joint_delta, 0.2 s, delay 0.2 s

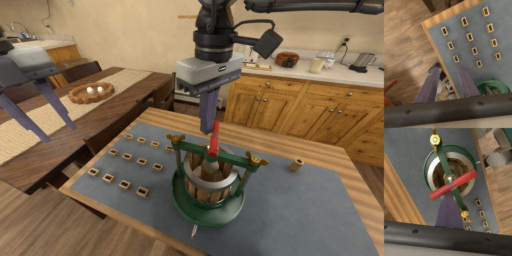R joints 127 15 -102 90 -55 89 29, 411 -25 301, 0 0 -100, -66 75 0, 0. L joints 121 65 -89 107 112 -113 -77, 380 331 313, 0 0 -100, 84 -55 0, 42. Torso joints 369. Base. Head 2 41. Camera 154 3 526, 75 2 -66, 3 -100 0

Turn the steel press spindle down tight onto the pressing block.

R508594505590485510393500 L500501500500500500500500 B500500500
